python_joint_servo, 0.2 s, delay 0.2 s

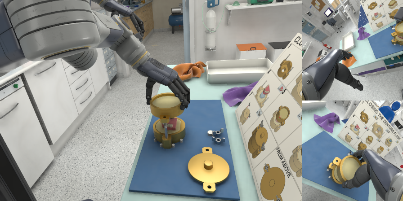R joints 34 105 -101 105 64 -81 101, 509 -146 123, 0 -1 -100, 91 -42 0, 92, tips 18 -6 124, 26 101 124, 3 102 127, -15 95 122, -29 107 101. L joints -44 82 49 112 -58 -116 -56, 460 181 262, 0 0 -100, -98 17 0, 96, tips 15 12 123, 21 -106 124, 4 -106 125, -13 -107 122, -28 -104 102. Torso joints 580. Base. Camera 365 -688 433, 16 87 -47, 97 -24 -11
right.servo_j([0.585, 1.826, -1.766, 1.836, 1.118, -1.417, 1.769])
right.gripper.move(0.092)
right.move_thumb(0.018, -0.006, 0.124)
right.move_index(0.026, 0.101, 0.124)
right.move_middle(0.003, 0.102, 0.127)
right.move_ring(-0.015, 0.095, 0.122)
right.move_little(-0.029, 0.107, 0.101)
left.servo_j([-0.764, 1.439, 0.861, 1.962, -1.015, -2.017, -0.976])
left.gripper.move(0.096)
left.move_thumb(0.015, 0.012, 0.123)
left.move_index(0.021, -0.106, 0.124)
left.move_middle(0.004, -0.106, 0.125)
left.move_ring(-0.013, -0.107, 0.122)
left.move_little(-0.028, -0.104, 0.102)
torso.move(0.580)
base.move(0.000, 0.000, 0.000)

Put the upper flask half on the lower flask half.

right.servo_j([0.575, 1.806, -1.790, 1.839, 1.082, -1.417, 1.790])
right.gripper.move(0.078)
right.move_thumb(0.014, 0.009, 0.123)
right.move_index(0.024, 0.088, 0.127)
right.move_middle(0.003, 0.093, 0.127)
right.move_ring(-0.012, 0.083, 0.123)
right.move_little(-0.028, 0.107, 0.101)
left.servo_j([-0.764, 1.438, 0.861, 1.964, -1.015, -2.018, -0.977])
